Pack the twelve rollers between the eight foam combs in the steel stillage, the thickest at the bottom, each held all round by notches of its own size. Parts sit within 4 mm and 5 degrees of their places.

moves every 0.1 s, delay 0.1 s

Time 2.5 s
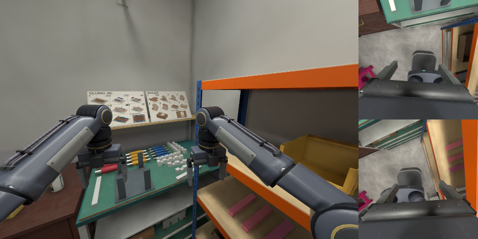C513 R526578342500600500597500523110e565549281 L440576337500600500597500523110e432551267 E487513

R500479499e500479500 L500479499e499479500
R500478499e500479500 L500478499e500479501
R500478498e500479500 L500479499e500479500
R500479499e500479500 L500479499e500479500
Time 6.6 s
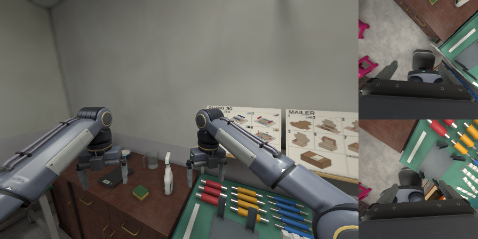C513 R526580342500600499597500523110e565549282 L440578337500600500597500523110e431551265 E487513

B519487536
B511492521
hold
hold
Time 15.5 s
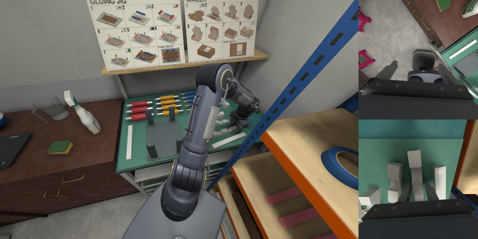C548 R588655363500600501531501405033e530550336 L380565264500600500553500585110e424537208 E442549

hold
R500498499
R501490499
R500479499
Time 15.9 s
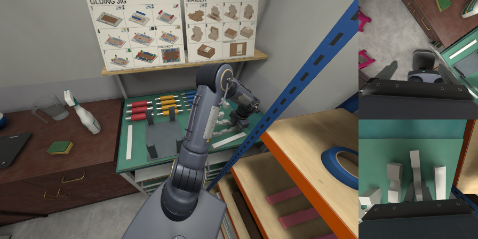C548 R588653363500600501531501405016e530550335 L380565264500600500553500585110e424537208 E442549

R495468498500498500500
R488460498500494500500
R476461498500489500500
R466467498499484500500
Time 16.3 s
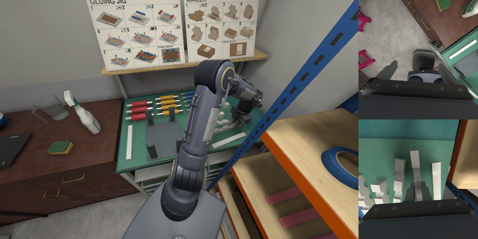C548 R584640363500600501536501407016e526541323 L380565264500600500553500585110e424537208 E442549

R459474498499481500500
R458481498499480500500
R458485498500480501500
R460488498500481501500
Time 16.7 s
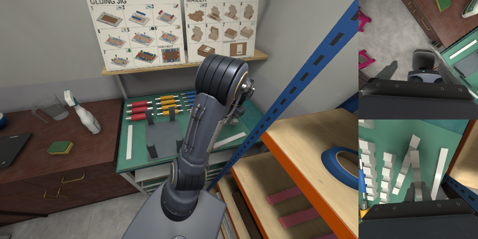C548 R567630363500600500561499421016e527534305 L380565264500600500553500585110e424537208 E442549

R459489498499481501500
R458489498499480501500
R458488498500480501500
R459488498500481501500
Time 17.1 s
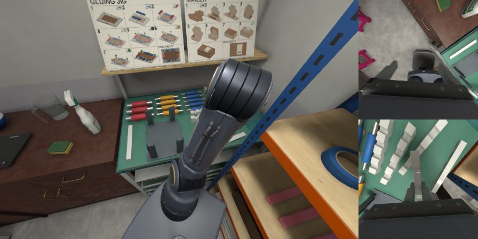C548 R549625362500600499581500442016e530533293 L380565264500600500553500585110e424537208 E442549

R459489498499481501500
R458489498499480501500
R458489498500481501500
R458489499500481501500
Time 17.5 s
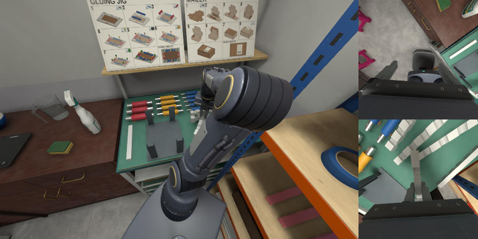C548 R531621362500600498594500467016e533534289 L380565264500600500553500585110e424537208 E442549

R457490498500480501500
R458491498500480500500
R459491498501481500500
R457492498501481501500
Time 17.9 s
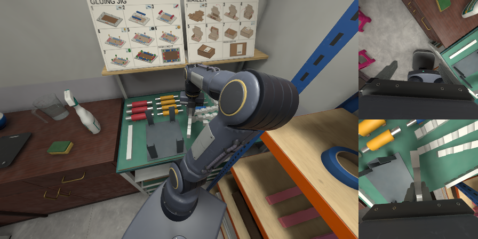C548 R513617361500600498600500496016e535534291 L380565264500600500553500585110e424537208 E442549

R462495498501483501500
R467498498501485501500
R479502499501491501500
R490505499501496500500
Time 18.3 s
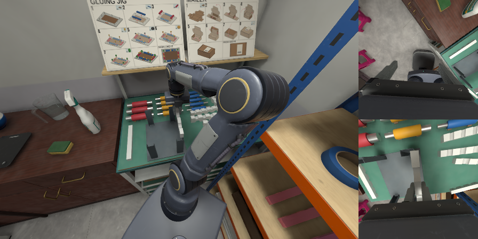C548 R497615361500600500598500520016e535534296 L380565264500600500553500585110e424537208 E442549

R498505499500498500500
R500502499
hold
hold
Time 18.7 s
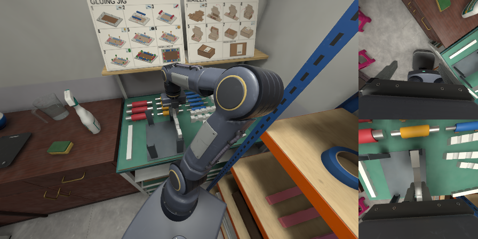C548 R496617361500600500597500522016e534534297 L380565264500600500553500585110e424537208 E442549

R501505500
R502512500
R502516499
R501519499
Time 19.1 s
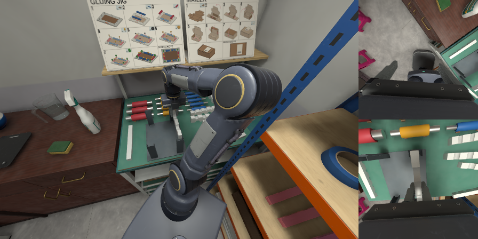C548 R496620361500600500598500522016e533534298 L380565264500600500553500585110e424537208 E442549

R501527499
R501535499
R501540499
R500539499
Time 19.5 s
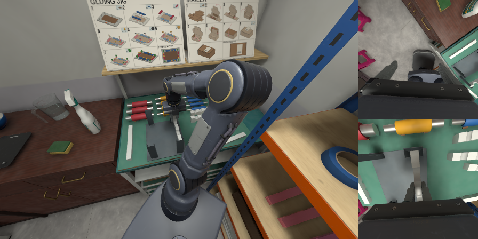C548 R496636361500600500598500522016e529535304 L380565264500600500553500585110e424537208 E442549

R500539499
R501535499
R501527499
R500517499501500500519
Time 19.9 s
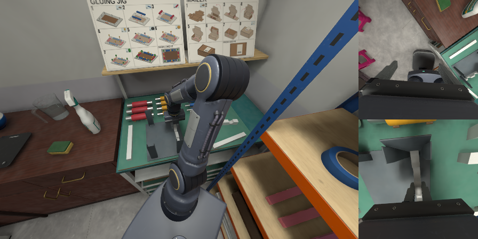C548 R496651361500600500598500522016e524536313 L380565264500600500553500585110e424537208 E442549

R500508498
R501502499
hold
hold
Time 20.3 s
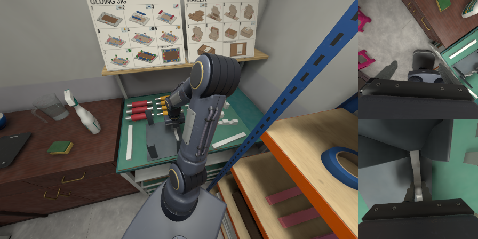C548 R496653361500600500598500522030e523537315 L380565264500600500553500585110e424537208 E442549

hold
hold
hold
R500490499
R500482499
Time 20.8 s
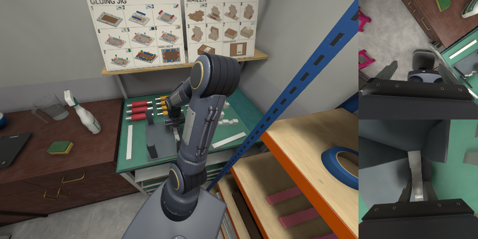C548 R496652361500600500598500522035e523536314 L380565264500600500553500585110e424537208 E442549

R501480499500499500500
R504483499500498500500
R510488501500494500500
R518493503500490500503
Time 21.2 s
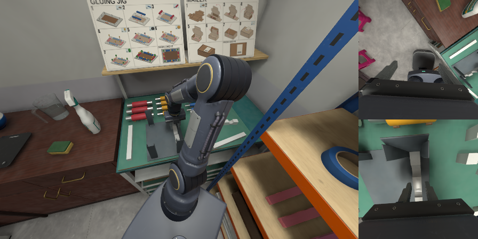C548 R498645361500600500596500526035e527535309 L380565264500600500553500585110e424537208 E442549

R525496505500486500500
R530498505500483500500
R532499506500481500500
R532500506500481500503
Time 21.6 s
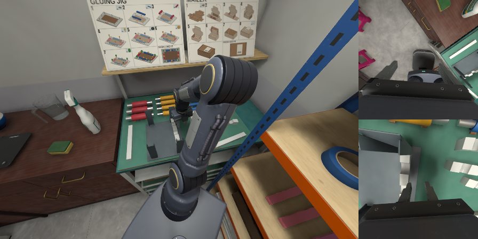C548 R511644364499600500586501551038e527535306 L380565264500600500553500585110e424537208 E442549

R533500506500481499500
R532500505500481499500
R532501506500481500500
R532501506500481500500
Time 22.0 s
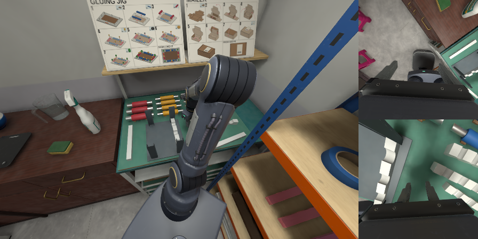C548 R525645367500600500568501573038e527535307 L380565264500600500553500585110e424537208 E442549

R533501506500480500500
R532501506500480500500
R532501506500481500500
R533501505501481500500
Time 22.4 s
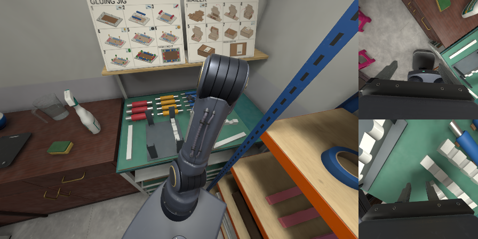C548 R537645370499600499548501588038e525536311 L380565264500600500553500585110e424537208 E442549

R533501505501481500500
R532501506500481499500
R530502506500481499500
R528502506500483500500
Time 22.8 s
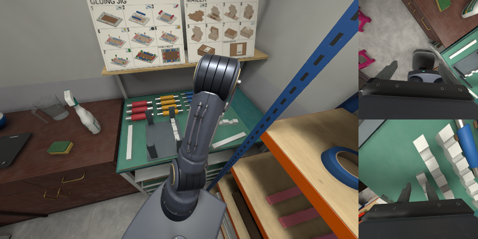C548 R550646373500600500522501597038e524538318 L380565264500600500553500585110e424537208 E442549

R522501504500487500500
R514501502501491500500
R507500501
R503500500
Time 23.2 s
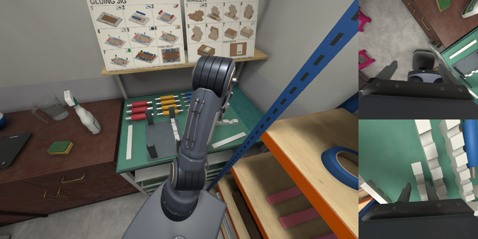C548 R557647374500600500508500600038e524540322 L380565264500600500553500585110e424537208 E442549

R501499499500500500500
hold
hold
hold
R504500500500497499500
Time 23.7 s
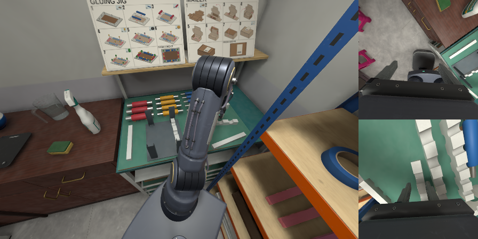C548 R557647375500600500508500600038e524540322 L380565264500600500553500585110e424537208 E442549

R508502502500494499500
R512504503500492500500
R514506503500492500500
R511509502500494500500
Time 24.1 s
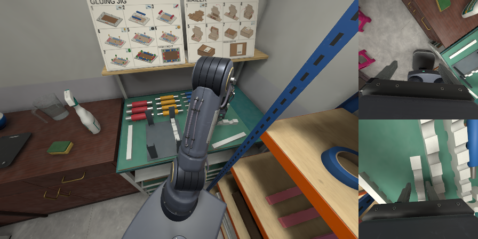C548 R561649376500600500498500600038e525542326 L380565264500600500553500585110e424537208 E442549

R506511500
R502512499501499500500
R500511499
R500507499
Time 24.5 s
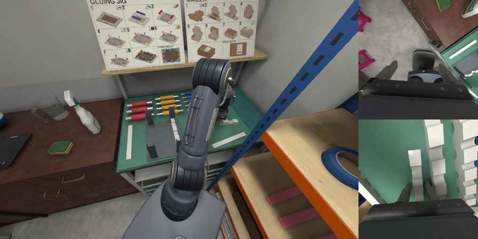C548 R563654377500600500495500600038e526545330 L380565264500600500553500585110e424537208 E442549

R500502498500500500500
hold
R501499499500500500476
R501499499
hold
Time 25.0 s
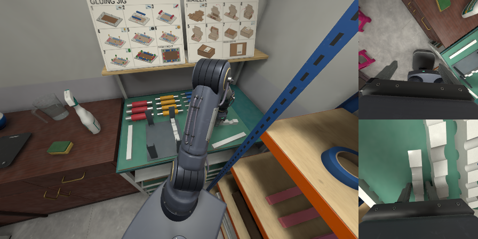C548 R563655377500600500495500600037e526545330 L380565264500600500553500585110e424537208 E442549

hold
hold
hold
R500497499
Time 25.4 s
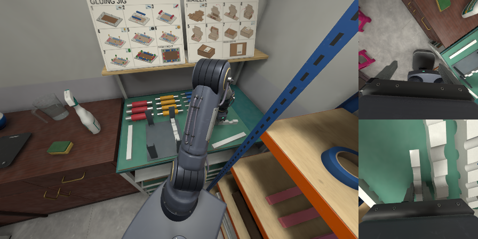C548 R563655376500600500495500600016e526545330 L380565264500600500553500585110e424537208 E442549

R500490499
R500481499
R496468498500502500500
R490459496500504500500
